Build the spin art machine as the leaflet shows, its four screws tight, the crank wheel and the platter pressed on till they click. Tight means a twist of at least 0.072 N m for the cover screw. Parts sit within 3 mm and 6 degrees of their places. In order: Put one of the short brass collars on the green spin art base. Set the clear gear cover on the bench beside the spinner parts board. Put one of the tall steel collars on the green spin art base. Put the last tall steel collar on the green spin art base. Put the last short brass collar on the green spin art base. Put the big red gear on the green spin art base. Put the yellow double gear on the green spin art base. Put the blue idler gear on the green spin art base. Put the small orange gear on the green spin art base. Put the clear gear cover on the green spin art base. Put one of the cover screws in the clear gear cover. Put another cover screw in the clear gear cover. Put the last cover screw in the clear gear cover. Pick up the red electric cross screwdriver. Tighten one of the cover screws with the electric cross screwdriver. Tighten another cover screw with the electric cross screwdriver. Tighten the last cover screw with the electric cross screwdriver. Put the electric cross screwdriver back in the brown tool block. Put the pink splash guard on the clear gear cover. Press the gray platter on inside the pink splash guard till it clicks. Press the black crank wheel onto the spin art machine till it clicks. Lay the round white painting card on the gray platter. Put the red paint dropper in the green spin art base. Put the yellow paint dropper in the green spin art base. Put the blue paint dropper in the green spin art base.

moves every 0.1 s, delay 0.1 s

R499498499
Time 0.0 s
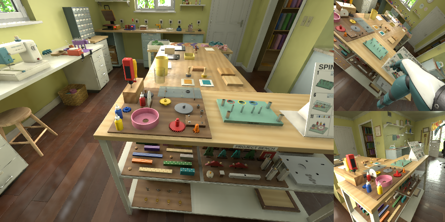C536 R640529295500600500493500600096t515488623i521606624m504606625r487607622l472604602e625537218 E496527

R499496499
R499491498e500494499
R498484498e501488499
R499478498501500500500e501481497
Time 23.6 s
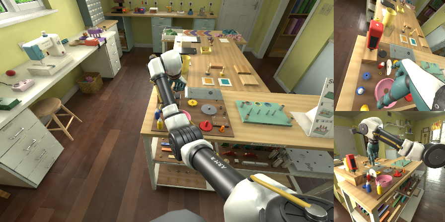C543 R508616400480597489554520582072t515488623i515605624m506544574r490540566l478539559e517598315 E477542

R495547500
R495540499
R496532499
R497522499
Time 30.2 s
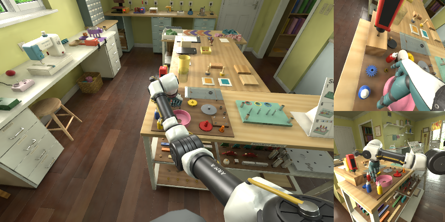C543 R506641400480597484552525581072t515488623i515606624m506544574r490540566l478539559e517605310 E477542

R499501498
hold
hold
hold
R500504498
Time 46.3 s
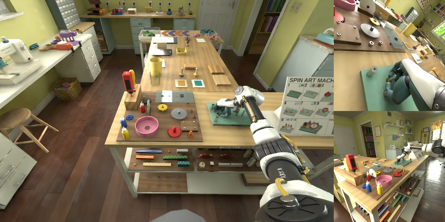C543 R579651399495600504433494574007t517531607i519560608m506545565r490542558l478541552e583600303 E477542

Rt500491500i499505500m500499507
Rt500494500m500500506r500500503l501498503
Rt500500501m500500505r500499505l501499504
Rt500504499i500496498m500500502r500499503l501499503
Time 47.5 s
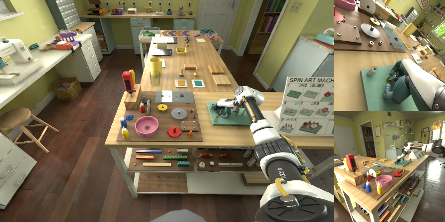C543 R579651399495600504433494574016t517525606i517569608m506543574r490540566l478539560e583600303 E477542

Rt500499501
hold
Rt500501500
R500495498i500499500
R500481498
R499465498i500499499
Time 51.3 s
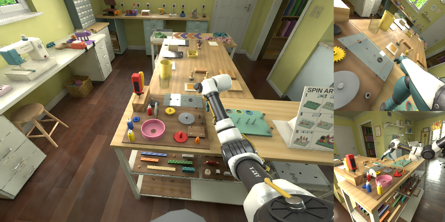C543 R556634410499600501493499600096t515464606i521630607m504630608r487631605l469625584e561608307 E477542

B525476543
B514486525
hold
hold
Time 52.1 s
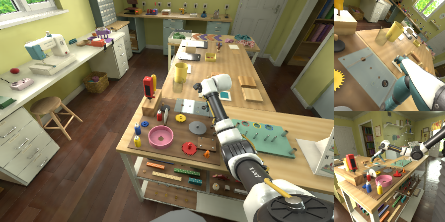C543 R555634410499600501493499600096t515464606i521630607m504630608r487631605l469625584e560609309 E477542

hold
hold
hold
hold
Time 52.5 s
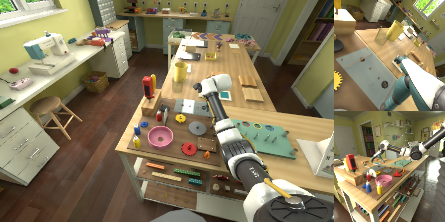C543 R555635409499600501493499600096t515464606i521630607m504630608r487631605l469625584e560609308 E477542

R492502502500506500500i500499501r500498502l501498502
R484505506499512500500t500504503i500497502m500499501
R478506508499515500500t500501501i500499501m500500501
R479504507499515499500t500504503i500497502m500498501
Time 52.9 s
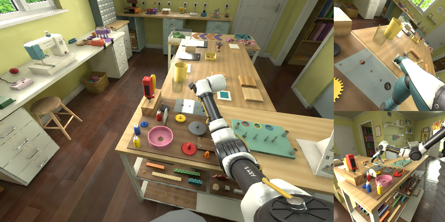C543 R551636411499600500504500600096t515466608i521628609m504630608r487629606l470623586e555609309 E477542

R483503505499513499500t500509506i500494504m500496502
R487502503500510499500t500501501i500498501m500499501
R493501501t500497498i501502499m500500501
R497499499500502500500
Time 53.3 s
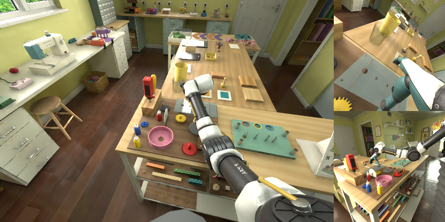C543 R545638413500600499521501598096t515470611i521625611m504628610r488629607l470623586e544608311 E477542

hold
hold
hold
R500507498
R500516498
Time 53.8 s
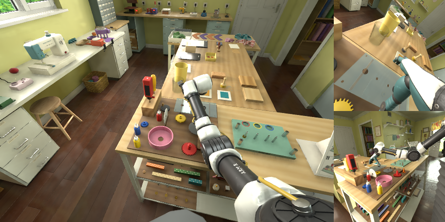C543 R545639413499600499522501598096t515466608i521627609m504628610r488629607l470623586e543608312 E477542

R501520498500500499500
R500517499
R500514498
R499511498
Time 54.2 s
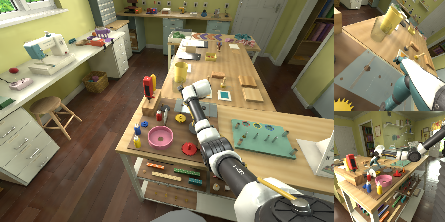C543 R545646413500600499522501598096t515466608i521627609m504628610r488629607l470623586e543609311 E477542

hold
R499500498
hold
R500498499
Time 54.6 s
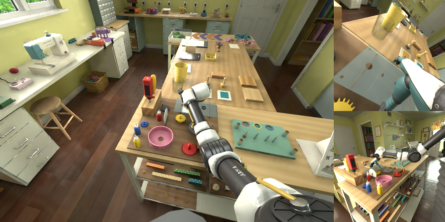C543 R545650413500600499522501598096t515466608i521627609m504628610r488629607l470623586e543610310 E477542

hold
hold
Rt500506506i500487509m500488509r500487510l502493508
Rt500511509
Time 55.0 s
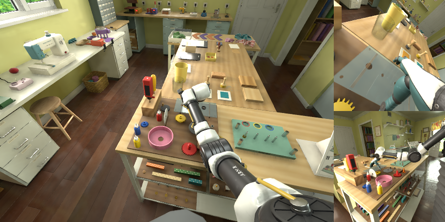C543 R545650413500600499522501598096t515466608i521627609m504628610r488629607l470623586e543610310 E477542

Rt500511508i500488509m500488509r500488508l501492508
Ri500502499m500495503
Rt500501500i499498500m500500499r500499500l500495504
Rt500510504i499490503m500497499r500497501
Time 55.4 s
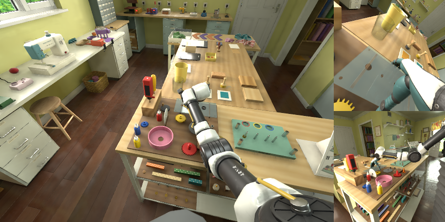C543 R545649414500600499522501598096t515474615i521618617m504616620r487616616l472614595e543610310 E477542

Rt501522508i499483506m500493501r500495502
Rt501525509i500483506m500492502
Rt501525508i500480507m500488504l500497502
Rt500530508i500479507m500488504r500495502l500495504
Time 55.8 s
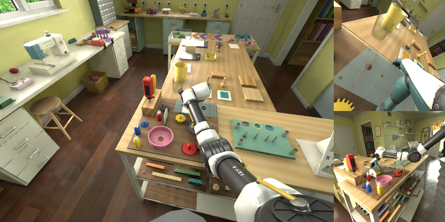C543 R545649413500600499522501598096t515476617i521615618m504615619r487616616l472611598e543609310 E477542

hold
Rt499529508i500480507
Rt499526507i500481506m500490502
Rt499523506i500482506m500491502r501496501
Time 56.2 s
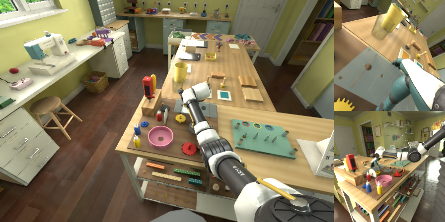C543 R545649414500600499522501598096t515477617i521615618m504614621r487615617l472606601e543609310 E477542

R499498498t499521506i500483506
R499496498t499519506i500484506m500492502r500497501
R499494499t498517505i500485506
R499492499t497516505m500492502
Rt497514504i500486505m500493502
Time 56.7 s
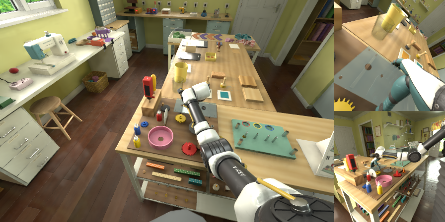C543 R545649413500600499522501598096t516477617i521616618m504614621r487615616l472606601e543610310 E477542

Rt497512504i500487505
Rt497511503i500488504r501497501
Rt497509503m500493502
Rt497508502i500489504m500494501
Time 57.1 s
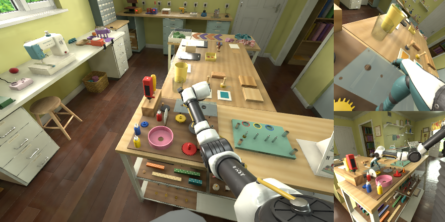C543 R545648413500600499522501598096t515477617i521616618m504615621r488616616l472606601e543609310 E477542

R505492498i500488505r500497501
R515483498501500501500
R529482497501500503500
R541488496501500504500
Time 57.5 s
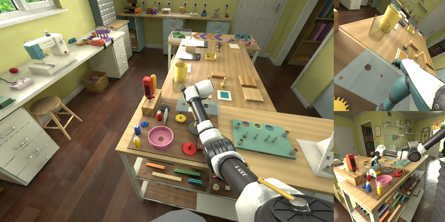C543 R549644413499600500522501598096t515478617i522617618m504615621r488616616l472606601e545609310 E477542

R549495496500500504500
R550497496501500504500t496506502i500487505
R550498496501500504500
R550498496501500504500r500496502
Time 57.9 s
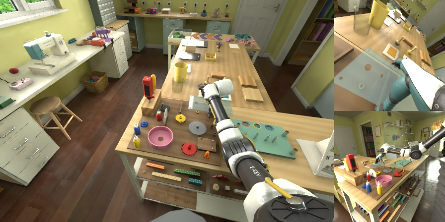C543 R568643412493600500522501598096t515477617i522617618m504615621r488616616l472606601e560607308 E477542

R549497496501500504500
R549497496501500503500t498507502r500496502
R543501496501500503500r500495502
R531509496
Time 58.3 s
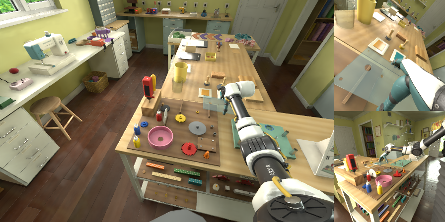C543 R589643411488599501521502598096t514477617i522616618m504615621r488616616l472606601e573602307 E477542

R517512497501500501500
R506506498
hold
hold
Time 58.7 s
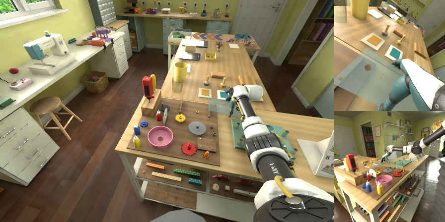C543 R595648410486599502521501598096t514477617i522616618m504615621r488616616l472606601e576599307 E477542

R500502497500501500500
R500507496501502499500t499506502r500494502
R499508496
R499505497
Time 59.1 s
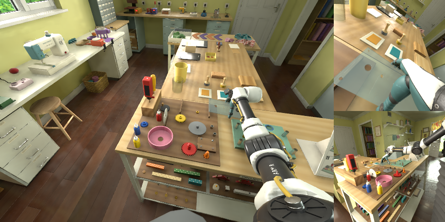C543 R596650410487599503523500597096t515477617i522616618m504615621r488616616l472606601e576600307 E477542

R499501499500500500500
hold
hold
Rt497506502r500495502
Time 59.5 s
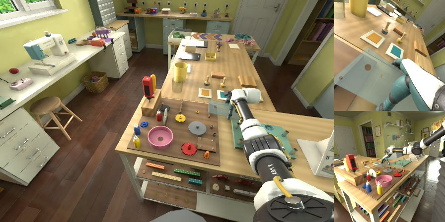C543 R596652410487599503523500597096t515476617i522616618m504615621r487615617l472606601e575601307 E477542

hold
Rt499503502i500494503m500497501r500498501
Rt500501500i500501500m500501500r500501500
Rt501499499i500502498m500503498r500502498l500502498
Rt501497498i500504497m500504497r500503497l500504497
Rt500492495i500509492m500508493r500505495l500512490
Rt499491491i500510491m500510491r500509493l498517485
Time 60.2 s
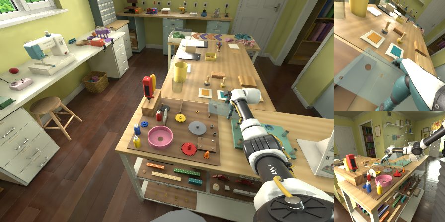C543 R596652410487599503523500597096t516473615i522620616m504618618r487618614l472607601e575601307 E477542

Rt499495494i500506494r500509494
Ri500501499m500504497
hold
hold
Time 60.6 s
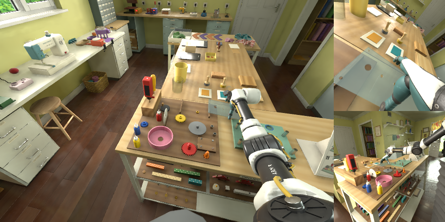C543 R596652410487599503523500597096t515466608i522627609m504628611r487628608l470622587e575601307 E477542

R500478498
R500461498
R500467498
R498486497
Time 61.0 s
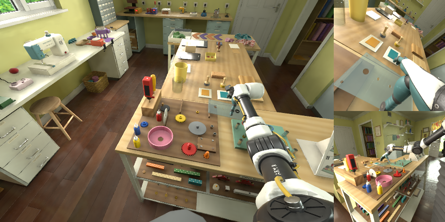C543 R596642410487599503523500597096t515466608i522627610m504628611r487628607l470622587e578599306 E477542

hold
hold
hold
hold
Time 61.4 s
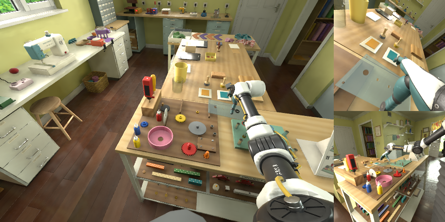C543 R596641410487599503523500597096t515466608i522627610m504628611r487628607l470622587e579599306 E477542

hold
Rt500502503i499497503m500492503r500498501
Rt500508507i496491508m500461505r500476508l500494506
Rt501514511i495485511m501430487r500436500l504458519
Rt498518511i495483510m502433469r502423473l507426502
Rt500514507i497487506m501460464r503445455l508429466
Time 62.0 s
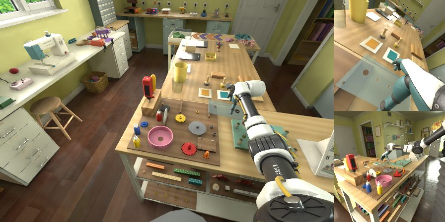C543 R596641410487599503523500597096t515474616i518619617m505584614r487596615l471609599e579599306 E477542

Rr502477465l505463455
Rr501495485l501492471
Rm501498494r500499496l500500492
Rr500500498l500500498
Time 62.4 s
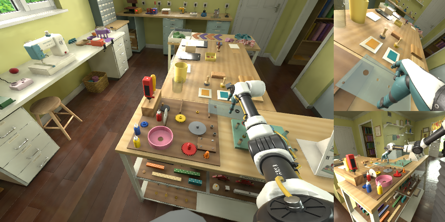C543 R595641410487599503523500597072t515488623i515606623m506545578r490541571l478539562e579599306 E477542

Rt500506502i500494502r500500495l501500499
R486494497501500499500t500516500i500481497
R469489496501500497500t500517498
R455490494501500496500t500512495i500486490
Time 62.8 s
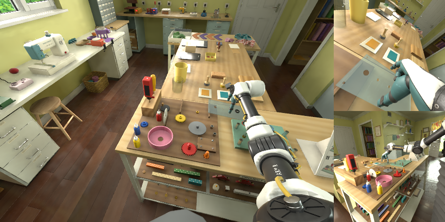C543 R594641410487599503523500597060t515495624i515597625m507543574r490541567l479539560e578600305 E477542

R449493494501500495500t500510489i501488486
R447498494501499495500t500510485i501489488
R447499494501499495500t501512488i502491494
R447499494501499496500t501512494i501492499
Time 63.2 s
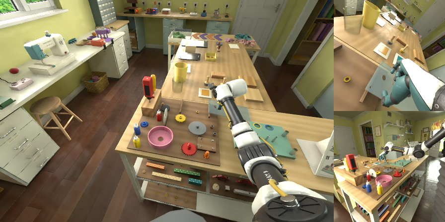C543 R574638409494600505522497597032t516513613i516576609m507543574r490541566l479539560e571608303 E477542

R448498494502500496500t501509498i501495500
R456505495501500496500t500503499i500497499l500500499
R468514496501500497500t500497500i500499500
R483518498t500499500
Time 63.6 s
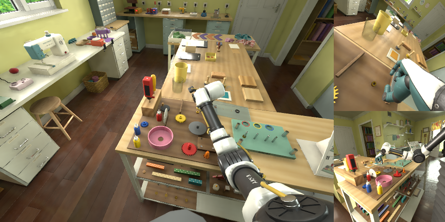C543 R554639407500600507522494597017t517524606i517569608m507543574r490541566l479539560e556615303 E477542

R494518498t500501499i500497499
R499511498t501509497i502491496m500500498r500500498l500501498
R500504498t500501500i500499500m499500500r500499500l500500501
Rt500500501i499504501m500500501r500500501
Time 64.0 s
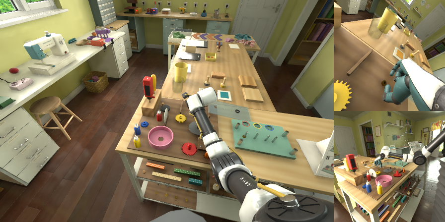C543 R550647406501600507522493597014t517525605i518565606m507543574r490541565l479539559e551618301 E477542

R499498499
hold
hold
hold
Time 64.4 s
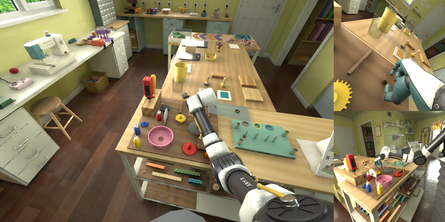C543 R550647407501600507522493597016t517525606i517569607m507543574r490540566l478539560e551618301 E477542

hold
hold
R500498499
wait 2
R500508498
R500517497
R500518497
R500510499
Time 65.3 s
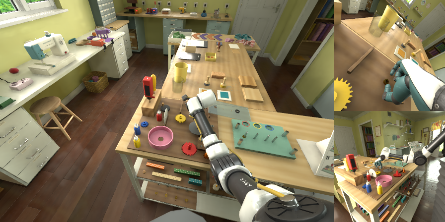C543 R550651406501600507522493597016t517525606i517569607m507543574r490540566l478539560e551618300 E477542

R500504499
hold
hold
hold
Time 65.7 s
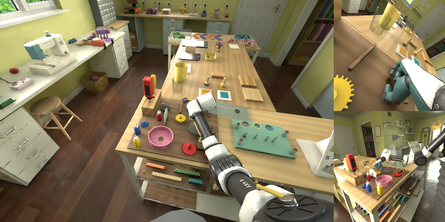C543 R550654407501600507522493597015t517526606i517569607m507543574r490540566l478539560e551619300 E477542

Rt501504501i501495501
hold
Ri501495500
Rt500503501i500494500
Ri500495500
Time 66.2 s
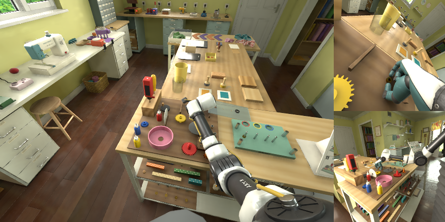C543 R550654407501600507522493597010t517528606i518564608m507543574r490540566l478539560e551619300 E477542

Rt500502500i500495500
Rt501503500i501494499
Rt500504500i500499499
Rt500501500i500498499m500500499r500500499l501500499
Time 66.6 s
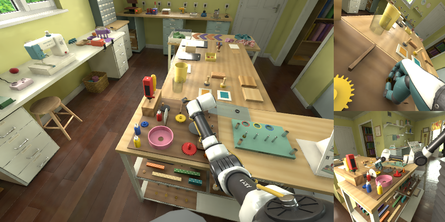C543 R550654407501600507522493597005t517531606i518558608m507543574r490540566l478539560e551619300 E477542

Rt501502499i501496498m500500497r500500497l501500497
hold
Rt500503499i501495498m500500497r500500497l501500497
Rm500500497r500500497l501500497
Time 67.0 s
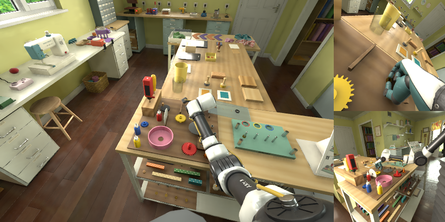C543 R550654407501600507522493597003t518532606i519558608m507543572r490540564l479539558e551619300 E477542

Rm500500497
R499497498m500500497r500500497l500500498
R500492498500499499500
R503481499500497499500m500500497r500501498l500501498
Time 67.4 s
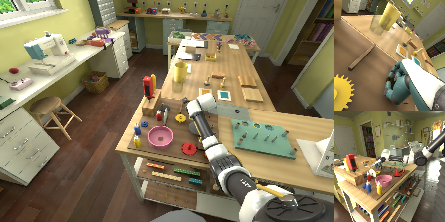C543 R550654406501600507522493597003t518533606i518558608m507544568r490540561l479539555e551619300 E477542

R509471498500495500500
R517468497500491500500
R525470496500487500500m500501499r500501499l500501499
R528471496500485500500
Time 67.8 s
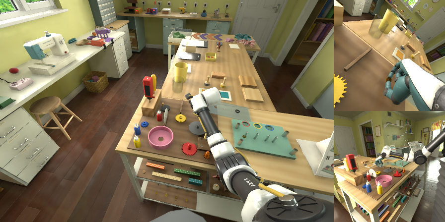C543 R554645406501600507514493599003t518533606i518558608m507544565r490541559l479540553e557617300 E477542

R526473496500486500500
R516481497500491500500
hold
hold
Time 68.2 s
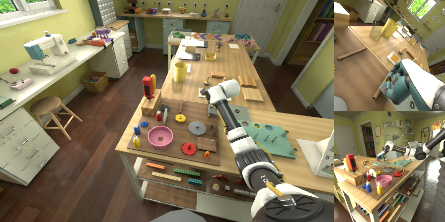C543 R564635405500600507496493600003t518533606i518558608m507544565r490542558l478541552e571611300 E477542

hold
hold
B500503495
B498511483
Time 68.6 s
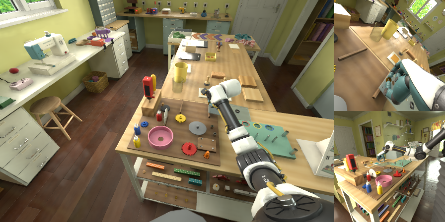C543 R564635405500600507495493600003t518533606i518558608m507544565r490542558l478541552e572611300 E477542

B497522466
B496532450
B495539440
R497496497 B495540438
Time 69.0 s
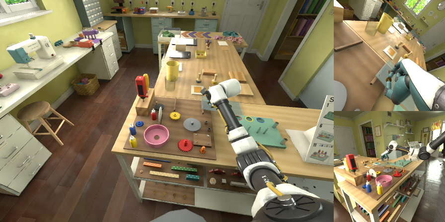C544 R563635404500600507495493600003t518533606i518558608m507544565r490542558l478541552e570611299 E477542

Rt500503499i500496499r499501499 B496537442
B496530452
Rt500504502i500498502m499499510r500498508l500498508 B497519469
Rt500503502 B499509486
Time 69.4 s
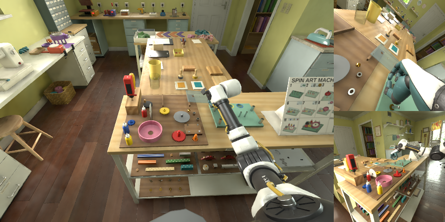C543 R564634405500600507495493600000t518536605i519552606m507544565r490542557l478541552e573611302 E477542

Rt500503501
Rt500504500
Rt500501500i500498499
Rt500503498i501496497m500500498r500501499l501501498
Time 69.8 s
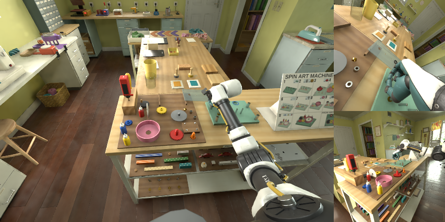C543 R564635405500600507496493600000t518539607i519552609m506543574r490540566l478539560e572610300 E477542

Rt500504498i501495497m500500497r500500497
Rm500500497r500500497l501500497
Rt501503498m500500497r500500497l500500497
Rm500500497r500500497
